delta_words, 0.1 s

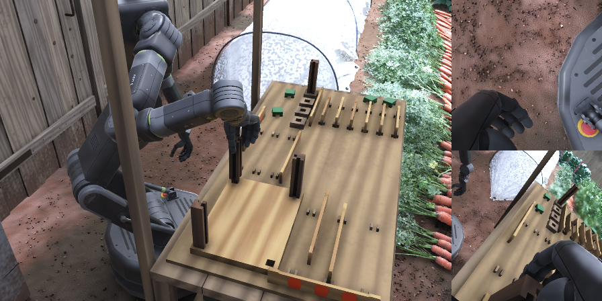R 21 655 963, -1 100 2, 34 -1 94, 21, tips 15 30 124, 21 66 126, 4 66 125, -12 60 122, -27 62 109. L -249 1260 1748, -61 76 -22, -72 -65 -24, 42, tips 15 -18 125, 21 -75 125, 4 -75 125, -12 -76 122, -27 -78 109. Base. Camera 1672, -1 57 82, 100 1 0

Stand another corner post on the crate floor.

R down 3 near 1 close 15t501512497i500492498m500496498r500501500l500501500 L right 0 close 1t500500499i500500500m500500500r500500500l500500500 B500500500
